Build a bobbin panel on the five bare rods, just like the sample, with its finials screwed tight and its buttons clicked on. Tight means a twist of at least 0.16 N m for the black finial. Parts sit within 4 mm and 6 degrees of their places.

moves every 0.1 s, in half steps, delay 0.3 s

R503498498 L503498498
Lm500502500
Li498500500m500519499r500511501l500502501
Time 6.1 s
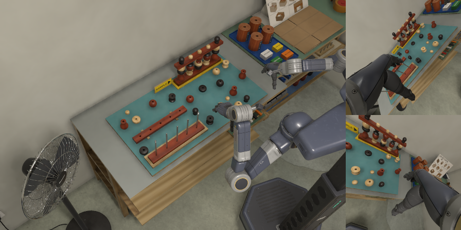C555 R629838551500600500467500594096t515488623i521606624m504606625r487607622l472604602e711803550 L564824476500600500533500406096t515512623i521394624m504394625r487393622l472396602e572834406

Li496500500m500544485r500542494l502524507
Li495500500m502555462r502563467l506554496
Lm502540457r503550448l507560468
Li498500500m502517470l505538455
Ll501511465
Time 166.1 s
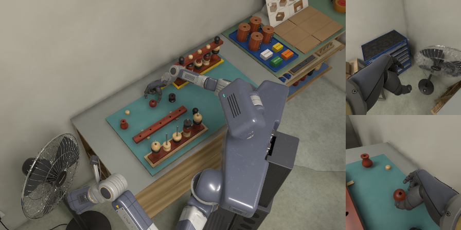C555 R472889556485592463407500537039t515509624i515584626m506543574r490541566l478539560e567829524 L420785367484591537592500540037t515489624i515417626m506457574r490460566l479461559e497774303

R501518497t500504500i500496500
R502508499501500502500i500495500
Rt500503500i500495500
Rt500504500i500494500
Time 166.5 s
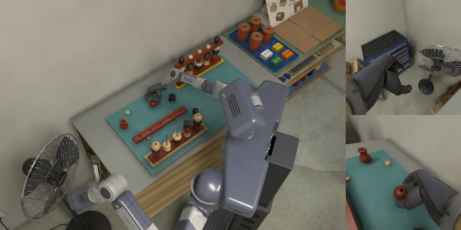C555 R472898556485591462407500537033t515514624i515580626m506543574r490541566l478539560e564830522 L420785367484591537592500540037t515489624i515417626m506457574r490460566l479461559e497774303

R502498499t500504500i500494500
Rt500502500i500496500
Rt501507499i501492498m500500499r500500499l501500499
Rt501512498i502488497m500500497r500500497l501501497
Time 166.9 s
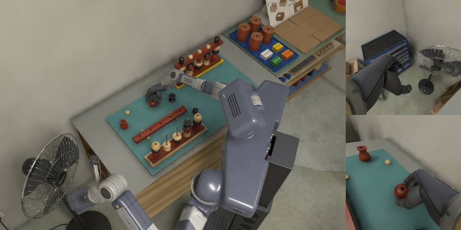C555 R472898556485592463407500537028t515516625i515575626m506543574r490541566l478539560e564831522 L420785367484591537592500540037t515489624i515417626m506457574r490460566l479461559e497774303

R503496498t501514498i502488498
R505478490500498500500t501515498i501487498m500500497r500500497l501500497e514492510
R508458479500494500500m500500497r500500497l501500498
R514444458500492500500m500500497l500500498
R520440435500488500500t501513498m500500497r500501497l500500498
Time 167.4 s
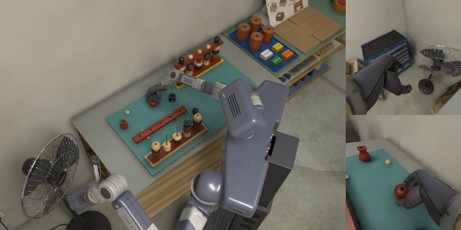C555 R472898556485591463407500537027t515517624i516574625m506543571r490541563l479540557e566830523 L420785367484591537592500540037t515489624i515417626m506457574r490460566l479461559e497774303

R521440422498484501500
R522440419498484501500m500500497r500501497l500501498e545498500
R522444419500484500500e540494500
R524446418499482498500e532496498
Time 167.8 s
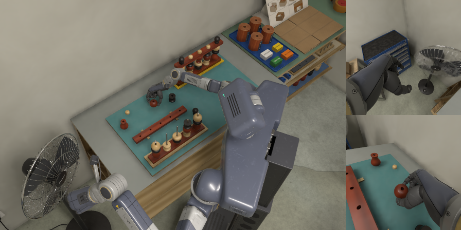C555 R476886545488592462405500530026t515517625i515574625m506543567r490541559l479540554e577831523 L420785367484591537592500539037t515489624i515417626m506457574r490460566l479461559e497774303

R523446417499482498500m500501498r500501498l500501498e527496497
R523448417500484500500e523494499
R524446418498484501500e520492501
R524446418498482501500
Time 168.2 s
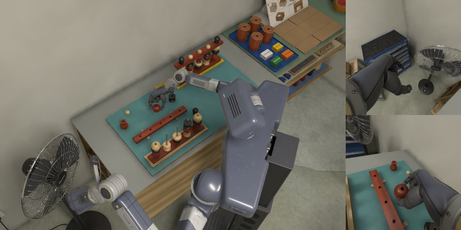C555 R481873527493592461402500518026t515517625i515574625m506544565r490542557l478541552e586830522 L420785367484591537592500540037t515489624i515417626m506457574r490460566l479461559e497774303

R523448417500482500500
R523450417499484498500
R523450417497484499500
R524450418498484501500e496486512
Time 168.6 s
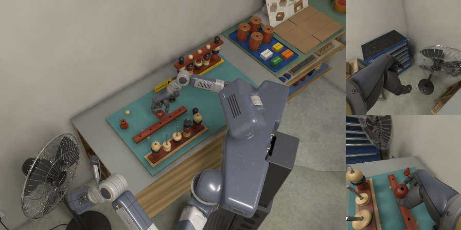C555 R486862508497592460400499505027t515517625i515574625m506545563r490542556l478541551e590828522 L420785367484591537592500540037t515489624i515417626m506457574r490460566l479461559e497774303

R523456421500484500500e491484515
R522466427500484500500e485490510
R515484445500488500500
R510502467498494501500
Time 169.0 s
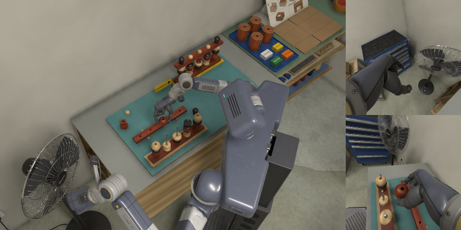C555 R491851490502592460400499493027t515517625i515574625m506545563r490542556l478541551e589826524 L420786367484591537592500540037t515489624i515417626m506457574r490460566l479461559e497774303

R506510484
R502508496500498500500
hold
R503502501
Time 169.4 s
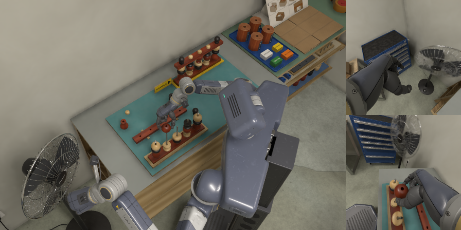C555 R494849479505592460401499486027t515517625i515574625m506545563r490542556l478541551e589827524 L420786367484591537592500540037t515489624i515417626m506457574r490460566l479461559e497774303

hold
hold
R502508499
R502518499497500499500
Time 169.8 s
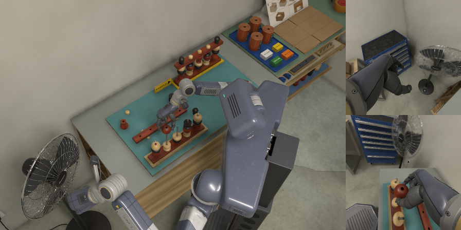C555 R494850479506592461401500485027t515517625i515574625m506545563r490542556l478541551e588827524 L420785367484591537592500540037t515489624i515417626m506457574r490460566l479461559e497774303

R503522501
R503522501
R503528501
R503538501
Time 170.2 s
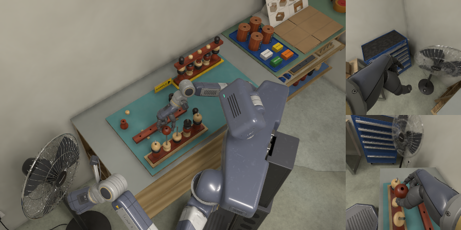C555 R494852479506591460401500485027t515517625i515574625m506545563r490542556l478541551e589829522 L420785367484591537592500540037t515489624i515417626m506457574r490460566l479461559e497774303

R503558501e510516482
R503574501e512518478
R503578501
R502574499
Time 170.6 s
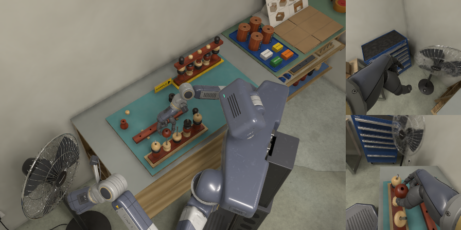C555 R494860479506591459401500485027t515517625i515574625m506545563r490542556l478541551e591832519 L420785367484591537592500540037t515489624i515417626m506457574r490460566l479461559e497774303

R501558502
R503536501t500510498i501490498
R503518501t500503500i500496500
R503508501t500499500i500501500
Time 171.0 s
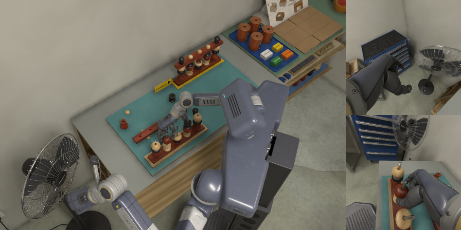C555 R494877479506591459401500485027t515517625i515574625m506545563r490542556l478541551e593836513 L420785367484591537592500540037t515489624i515417626m506457574r490460566l479461559e497774303

Rt500498500i500502500
Rt500497500i500503500
Rt500496500i500504500
Rt500496500i500506500m500499505r500500503l501499504
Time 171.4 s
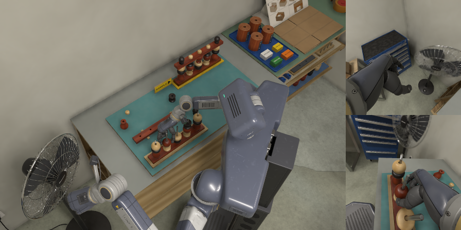C555 R494881479506591460401500485029t515516625i514575626m506545563r490542556l478541551e594837512 L420785367484591537592500540037t515489624i515417626m506457574r490460566l479461559e497774303

Rt500498500m500500506r500499503l500499503
Rm500500506r500498507l501498506
R499494513i501500500m500500506r500499504l500499503
R492486536l500500503
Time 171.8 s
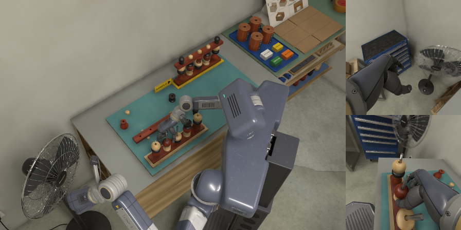C555 R494881479506591460401500485036t515512625i514581626m506544566r490542557l478541553e594837512 L420785367484591537592500540037t515489624i515417626m506457574r490460566l479461559e497774303

R487480561500502500500m500500503r500500502l500500502
R483476582500506500500
R483478596500510500500t500501500m500500501r500499503l501500502e485476529
R484484601500516500500r500500502e488478526
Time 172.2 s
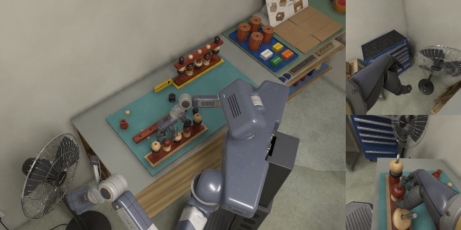C555 R492879485506591460401500485036t515511625i515582626m506544573r490541562l478540557e592835515 L420785367484591537592500540037t515489624i515417626m506457574r490460566l479461559e497774303

R487492603500522500500r500500502e492484517
R490502604500528500500e496492509
R496510602501532502500e499496503
R504516602501530502500e501498502
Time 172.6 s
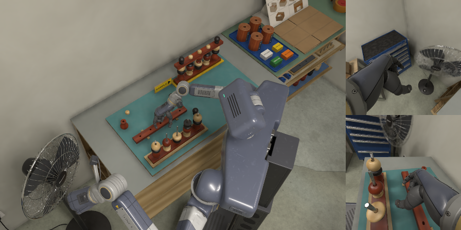C555 R488875506502591459400500495036t515512625i515582626m506544574r490540565l479539559e589831520 L420786367484591537592500540037t515489624i515417626m506457574r490460566l479461559e497774303

R512520601500526500500e499496503
R522524598502520499500e498496504
R531524597503514501500e494496506
R537526595501510502500e490496506
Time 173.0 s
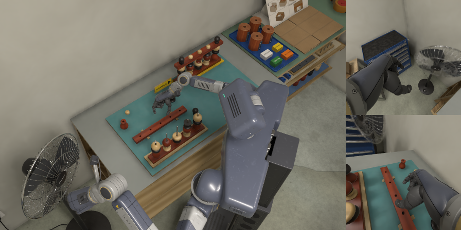C555 R487878529493591459402500517036t515512625i515582626m506544574r490540566l479540560e589830521 L420785367484591537592500540037t515489624i515417626m506457574r490460566l479461559e497774303

R539526591500506500500e483492511
R541526583502504499500e478488514
R535522570e478488514
R527514549
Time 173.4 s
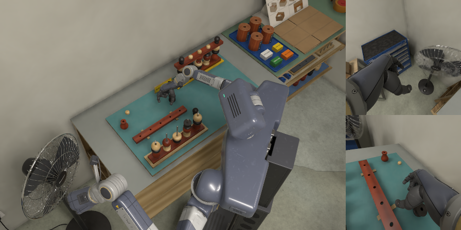C555 R493884551489591461404500527036t515512625i515582626m506544574r490540566l479540560e587829523 L420785367484591537592500540037t515489624i515417626m506457574r490460566l479461559e497774303

R518510529500500500500
R511504517
R506502510
hold
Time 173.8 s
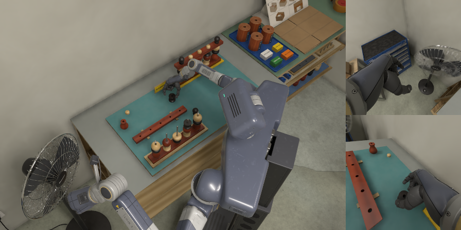C555 R500889565488591461404500528036t515512625i515582626m506544574r490540566l479540560e583827525 L420785367484591537592500540037t515489624i515417626m506457574r490460566l479461559e497774303

hold
hold
hold
hold
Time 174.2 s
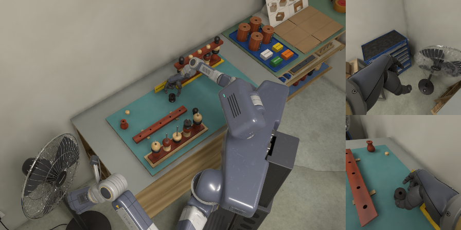C555 R501889567489591461404500528036t515512625i515582626m506544574r490540566l479540560e582826525 L420785367484591537592500540037t515489624i515417626m506457574r490460566l479461559e497774303

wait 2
R501510497
R501518497t500504500i500496500
R502520499t500505500i500495500
R502518499i500495500
R502512499t500504500i500495500
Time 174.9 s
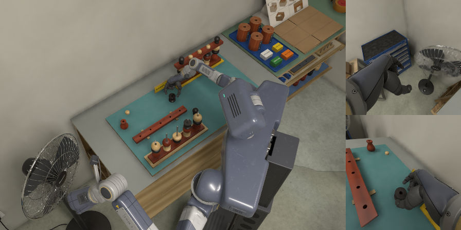C555 R501892566489591461404500528033t515514625i515580626m506544574r490540566l479540560e581827525 L420785367484591537592500540037t515489624i515417626m506457574r490460566l479461559e497774303

R502504499t500504500i500495500
R502500499t500504500i500494500
Rt500504500i500494500
Rt500503499i500496499
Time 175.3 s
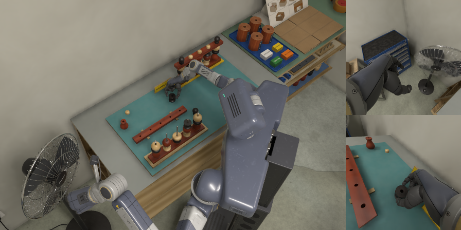C555 R501894566489591461404500528026t515518625i515574626m506544574r490540566l479540560e580828525 L420785367484591537592500540037t515489624i515417626m506457574r490460566l479461559e497774303

Rt501508498i501492498m500500498r500500498l500500498
Rt501513497i501488497m500500497r500500497
Rt501514498m500500497l501500497
R501496497i501487497m500500497r500500497
R501476487500496500500m500500497r500500497l501500498
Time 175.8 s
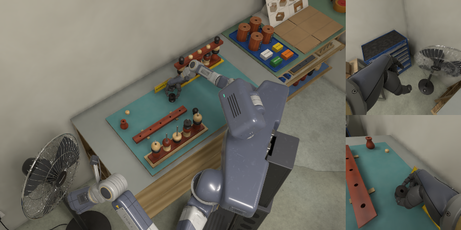C555 R501894566489591461404500528023t515520624i515571625m506544572r490540564l479540558e580828525 L420785367484591537592500540037t515489624i515417626m506457574r490460566l479461559e497774303

R500456474500492500500m500500497r500500497l500500498
R497444450500482500500m500500497r500500497l500500498e532490501
R494438423500474500500e532488501
R492438413500470500500m500500497r500501497l500501498e526492500
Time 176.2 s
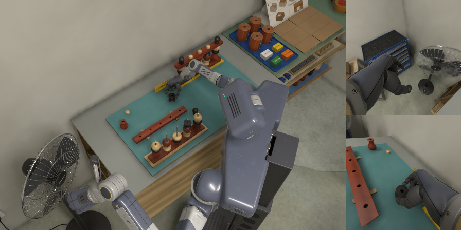C555 R500888562490591461403500524023t515520624i515571625m507544568r490540561l479540555e583828524 L420785367484592537592500540037t515489624i515417626m506457574r490460566l479461559e497774303

R492444410500470500500e517494501
R491448408498468501500t500513497m500500497l500501498e511492502
R491446408498468501500m500501498r499501498
R492448406497468499500
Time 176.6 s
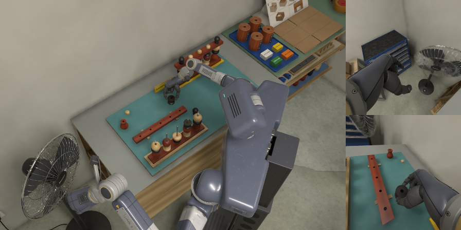C555 R499877546498592460400500504023t515520624i515571625m507544565r491541558l479541553e590826524 L420785367484591537592500540037t515489624i515417626m506457574r490460566l479461559e497774303

R492448406499468498500m500501499r499501499l500501499
R490448407500468500500e485484514
R491448408498468501500e480482517
R493448407498468501500e473484517
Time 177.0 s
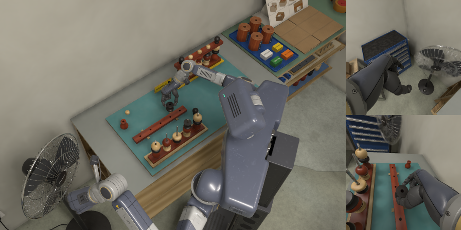C555 R497865525509592461402501480023t515520624i515571625m507545563r490542556l478541551e590824525 L420785367484591537592500540037t515489624i515417626m506457574r490460566l479461559e497774303

R493448407497468499500e466484517
R492450406499468498500e457482518
R492452406500468500500e450482518
R491456408498470501500e445484514
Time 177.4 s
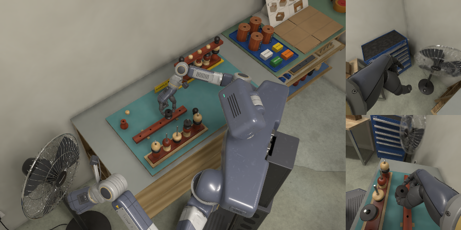C555 R495852502519591464412501453023t515520624i515571625m507545563r490542556l478542551e584820529 L420785367484591537592500540037t515489624i515417626m506457574r490460566l479461559e497774303

R493464414498472501500e444486509
R496482434498478501500
R499500458500486500500
R501508480500494500500
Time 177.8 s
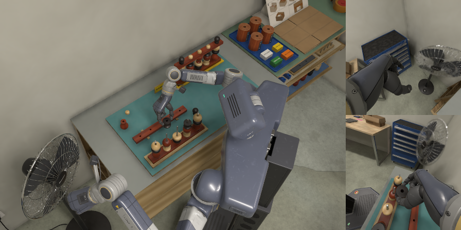C555 R494844484526591469423500436023t515520624i515571625m507545563r490542556l478542551e573816532 L420785367484591537592500540037t515489624i515417626m506457574r490460566l479461559e497774303

R502510496
R501508502498500501500
hold
hold
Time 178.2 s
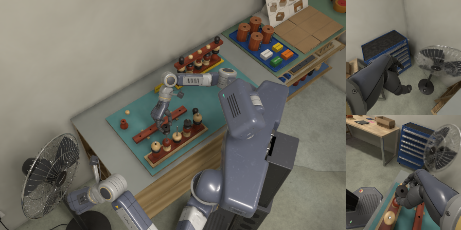C555 R493845478528591471427501431023t515520624i515571625m507545563r490542556l478542551e569817532 L420785367484591537592500540037t515489624i515417626m506457574r490460566l479461559e497774303

R503498501
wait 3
R504498502
hold
hold
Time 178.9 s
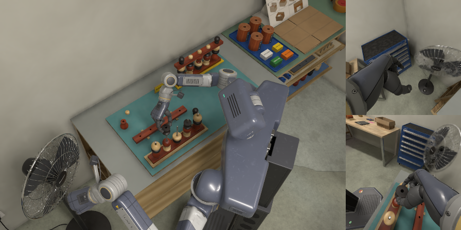C555 R493846479528591470427500431023t515520624i515571625m507545563r490542556l478542551e569817532 L420785367484591537592500540037t515489624i515417626m506457574r490460566l479461559e497774303

R503500501
hold
R504506500
R505514497
R503520498
R504520500
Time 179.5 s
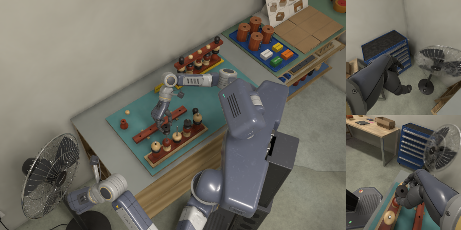C555 R494846479528591470427500431023t515520624i515571625m507545563r490542556l478542551e569818531 L420785367484591537592500540037t515489624i515417626m506457574r490460566l479461559e497774303

R504524500
R502532499
R502544499e503512493
R503560501
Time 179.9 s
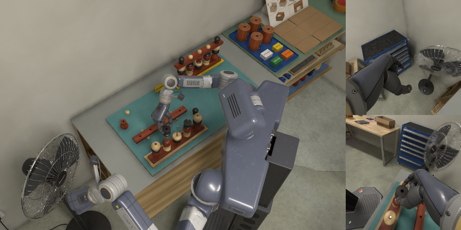C555 R494850479528591470427500431023t515520624i515571625m507545563r490542556l478542551e571820530 L420785367484591537592500540037t515489624i515417626m506457574r490460566l479461559e497774303

R501558502502500499500
R502544499
R503528501t500507499i501493499
R503512501t500499500i500499500
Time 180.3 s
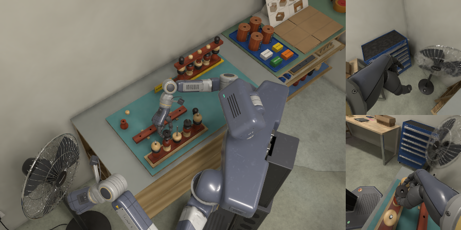C555 R494862479528591470427500431023t515520624i515571625m507545563r490542556l478542551e572825528 L420785367484591537592500540037t515489624i515417626m506457574r490460566l479461559e497774303

R503504501t500499500i500502500
Rt500498500i500503500
Rt500497500i500504500
Rt500495500i500505500m500499503r500499502l500499501
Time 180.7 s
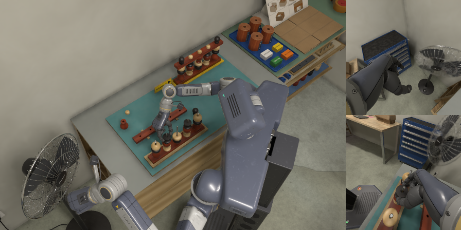C555 R494867478529591471428501431025t514518624i515572625m507545563r490542556l478542551e572826526 L420785367484591537592500540037t515489624i515417626m506457574r490460566l479461559e497774303

Rt500497500m500499506r501497503l500500503
Rr500499506l500499503
R499496503m500500506r500500504l501498506
R488484510501506502500t501500500m500500506r500499503
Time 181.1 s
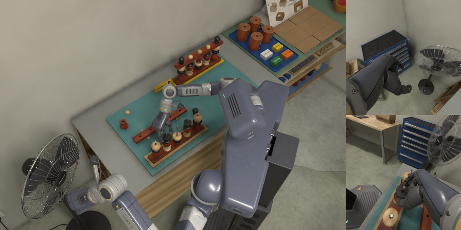C555 R494867479529591471427501431032t514514624i515578625m507544566r490541558l478541552e572826526 L420785367484591537592500540037t515489624i515417626m506457574r490460566l479461559e497774303

R470476519504514502500t501501500i501499500m500500505r500500505l501499504
R446488534507524503500t501506500i501495500m500500502r500500503e476482511
R429504548509530504500t500504500i500497500m500500501r500501503e468482509
R420512553512534504500t500505500i500496500r500501500e464488504
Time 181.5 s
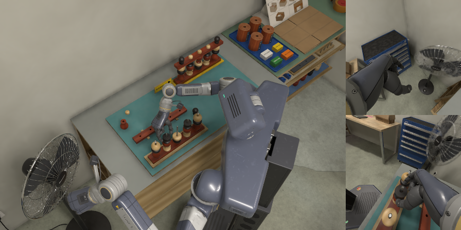C555 R490864481526592471424501435032t515514624i515578625m507544573r490539563l479539558e571825527 L420785367484591537592500540037t515489624i515417626m506457574r490460566l479461559e497774303

R421518551512534504500t499500500i500501500r500500501e462492500
R422520552510534505500t500499500i500501500e461492499
R420520553510536505500e458492498
R420522553512536504500e454492494
